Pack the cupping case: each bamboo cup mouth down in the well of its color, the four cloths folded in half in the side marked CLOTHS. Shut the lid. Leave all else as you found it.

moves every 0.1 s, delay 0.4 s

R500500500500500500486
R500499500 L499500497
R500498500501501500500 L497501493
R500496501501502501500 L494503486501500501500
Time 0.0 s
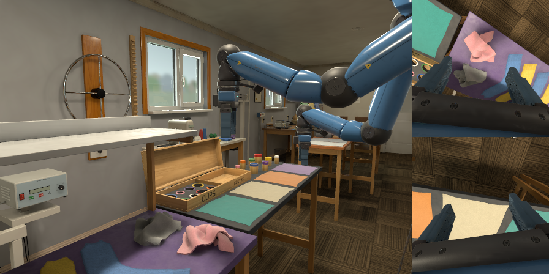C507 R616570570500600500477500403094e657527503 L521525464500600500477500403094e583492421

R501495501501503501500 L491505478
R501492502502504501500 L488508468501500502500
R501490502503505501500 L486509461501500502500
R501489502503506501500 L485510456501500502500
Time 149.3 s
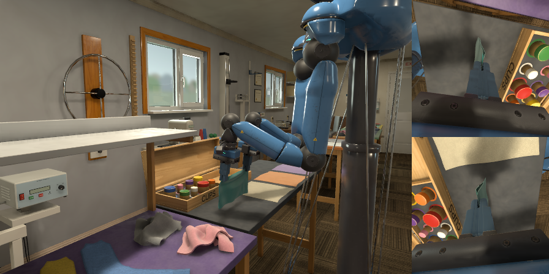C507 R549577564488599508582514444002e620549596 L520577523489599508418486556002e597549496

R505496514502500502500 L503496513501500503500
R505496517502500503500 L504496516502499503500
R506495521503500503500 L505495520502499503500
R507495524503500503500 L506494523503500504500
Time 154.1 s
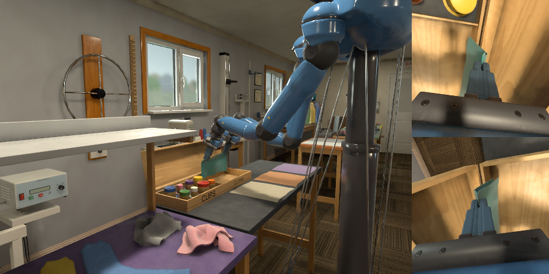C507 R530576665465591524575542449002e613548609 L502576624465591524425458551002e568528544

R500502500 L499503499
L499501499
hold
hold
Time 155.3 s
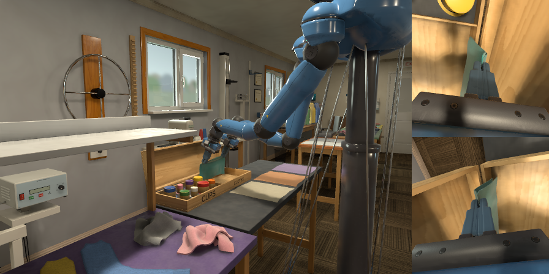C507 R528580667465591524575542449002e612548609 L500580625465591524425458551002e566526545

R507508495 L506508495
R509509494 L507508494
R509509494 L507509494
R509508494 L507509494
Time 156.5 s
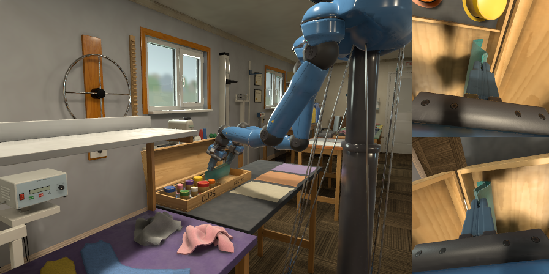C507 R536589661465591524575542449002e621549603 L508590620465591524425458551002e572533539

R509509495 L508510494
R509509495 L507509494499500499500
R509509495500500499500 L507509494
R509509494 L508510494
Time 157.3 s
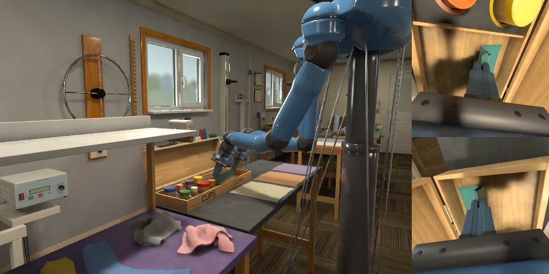C507 R544598656467592522576540449002e629549598 L515598615467592523424460551002e577537534

R508510495 L507510495
R508510496499501499500 L507511494
R508509496 L506510495499499499500
R506508496 L505508496
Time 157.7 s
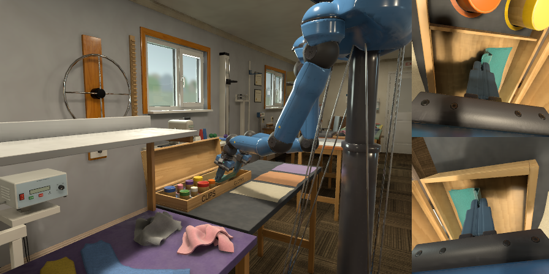C507 R546602654467592522576540449002e631549596 L518602613467592523424460552002e579539532

R505507497500500499500 L504506496
R503505498 L503505497
R503503499 L502503498
L501501499499500500500
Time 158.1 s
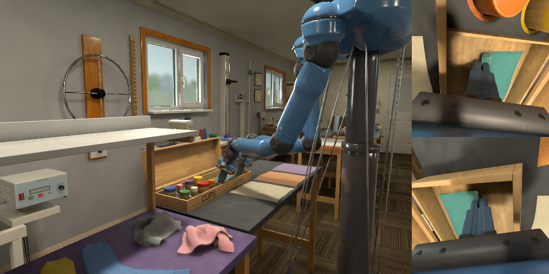C507 R550606652468592521576538448002e634549595 L521606611468592521423462551002e580540530

hold
hold
L499500499500500500500
hold
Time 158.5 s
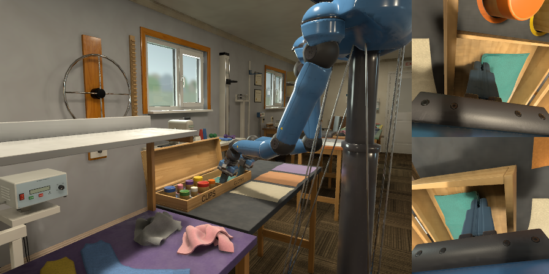C507 R551608652469593521577538448002e635549594 L522608610469593521423462552002e581540529

R500499500500500500513 L499500499500500500513
hold
hold
R501500500 L500499500
hold
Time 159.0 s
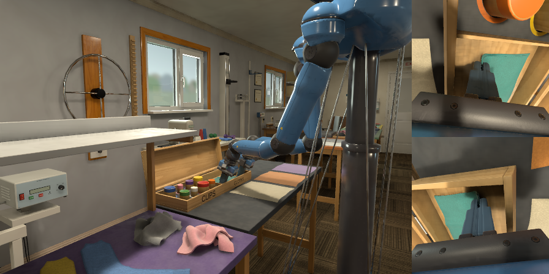C507 R551608652469593521577538448002e635549594 L522608610469593521423463552002e581540530

hold
L500500500
hold
hold
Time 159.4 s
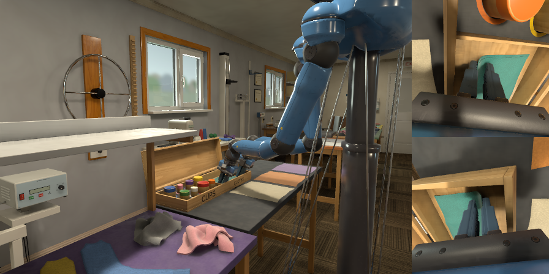C507 R551608652469593521577538448015e635549594 L522608610469593521423463552015e581540529

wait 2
R501498500 L501498500
R501496499 L502496499
R502494498 L502494498
R503492498 L503493498
R503492498 L503492498
R503492498 L503492498
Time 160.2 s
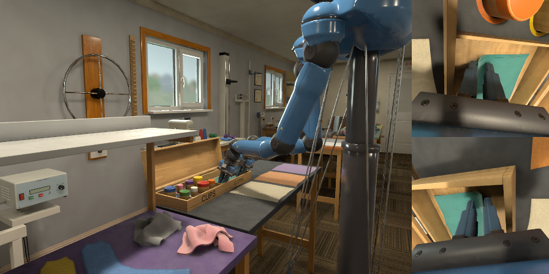C507 R551607651469593521577538448015e635549594 L522608610469593521423462552015e581540529

R503492498 L503492498
R502492498 L503492498
R503492498 L503491498
R504490498 L503490498
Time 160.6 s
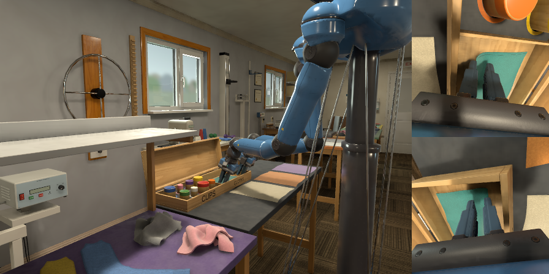C507 R552605651469593521577538448015e636549593 L524605609469593521423463552015e582541528

R505487497499500499500 L504488497499500499500
R505485496499500498500 L506485497
R505484496499500498500 L506483496499500498500
R506484496498500498500 L506484495498500497500
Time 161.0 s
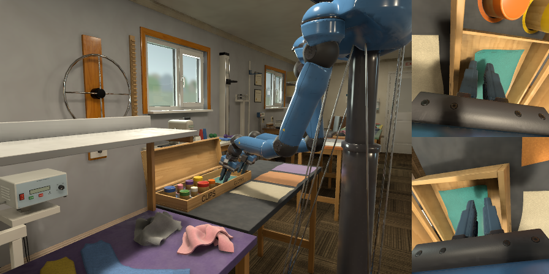C507 R554601650469593521577538448015e638548592 L525601608469593521423463552015e583542526

R506486496498500497500 L505486496498500497500
R504488497 L504488498498500498500
R502491498499500498500 L503491498499500498500
R502495499 L502495499499500499500
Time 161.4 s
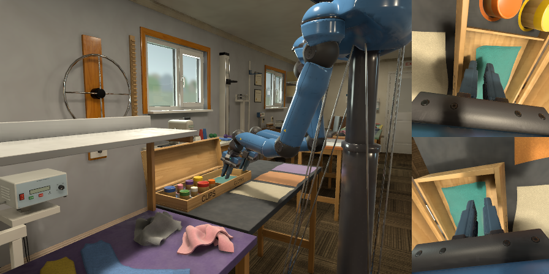C507 R556595648471594520577535447015e638548592 L527595606471593520423464552015e584543525

R501498500 L501498499
L500499500
hold
hold
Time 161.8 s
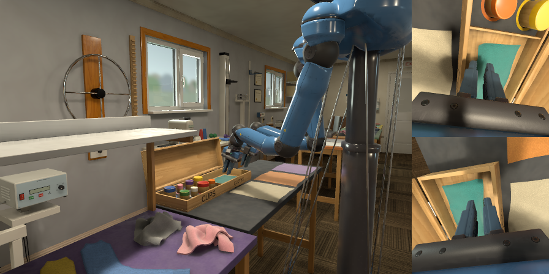C507 R558589647474595518578531447015e638548592 L529590605474595518421469553015e584542526

hold
hold
L499499500
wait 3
R503499498499500499528 L503500498500500499528
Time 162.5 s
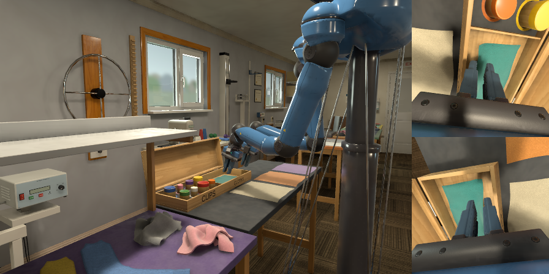C507 R558589647474595518579531447015e638548592 L529589605474595517421469553015e584542526

R506499495 L506500495
R510500491499500498500 L511501491499500498500
R515501488498500497500 L515501488498500497500
R520501484497500496500 L520501485497500496500
R523501481497500495500 L523501482496500495500
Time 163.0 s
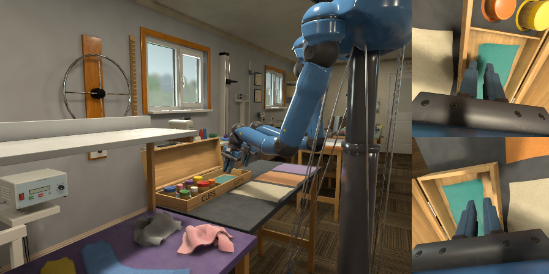C507 R558589647475595517579530446015e638548592 L529589605475595517421469553015e584542526

R524502480497500495500 L525502481496501495500
R524503480496500495500 L525503481496501494500
R524505479496501494500 L524506480496500494500
R524508479496501494500 L523508480496500494500
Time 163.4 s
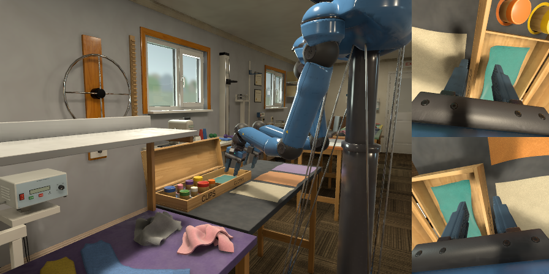C507 R564590642479597514580525445043e642547589 L536590600479597515420474554043e586544522

R523511480495500494500 L522511480496500494500
R522513481495500494500 L521513482496501494500
R519516483496500494500 L520516483496501494500
R517517485497500495500 L517517486496500495500
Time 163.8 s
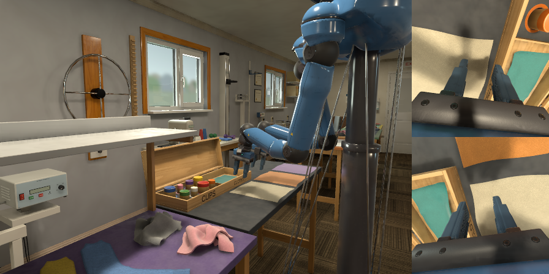C507 R575591633487599509581516444043e650545585 L546591591487599509419484556043e590546516

R513517490498501497500 L513517490497500496500
R510516493498501498500 L509516494
R506515495 L506516495499500499500
R505515496499500499500 L505515496
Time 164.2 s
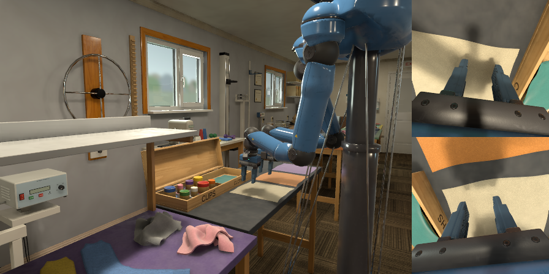C507 R585597624496600503582505443043e656543583 L556597583495600503418494557043e594548510

R504514498 L503514498500500499500
R502513499 L502512498
R501509499 L501508499
R500505500 L500506500
